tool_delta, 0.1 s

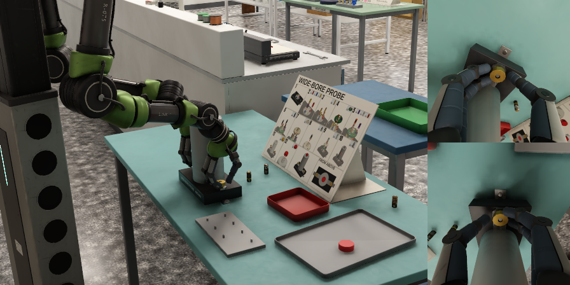R -10 692 1565, -6 99 12, -86 1 -50, 26, tips 0 -24 146, 12 15 144, -12 23 146. L -85 692 1731, 9 99 -8, 68 0 73, 27, tips 0 24 145, 12 -22 146, -12 -19 146. Base. Camera 1511, -2 34 94, 100 5 0

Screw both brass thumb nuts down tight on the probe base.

R499498499500500500498t500500500i500497499m500500500 L497500500497500479499t500499500i500500500m500503499 B500500500
